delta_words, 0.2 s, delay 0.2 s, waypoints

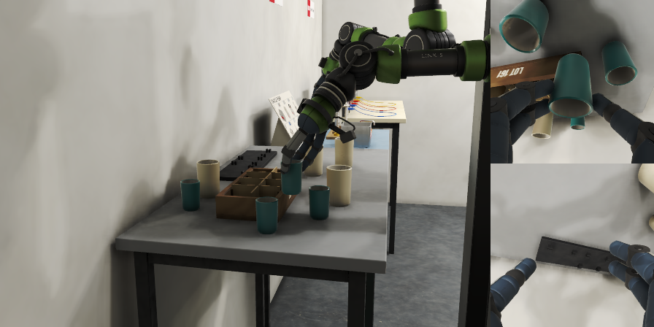R 241 162 1723, -40 91 -13, 22 -4 -98, 77, tips 0 -48 146, 12 47 147, -12 46 147. L 93 228 1032, -39 88 27, -57 -1 -82, 37, tips 0 27 145, 12 -27 146, -12 -27 147. Base. Camera 355, 0 21 98, 100 2 0

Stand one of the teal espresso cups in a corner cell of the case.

R left 1 tipaway 0 open 1t500500500i500500500m500500500 L left 52 up 4 away 54 cw 14 close 15t500492498i500506498m500508498 B500500500
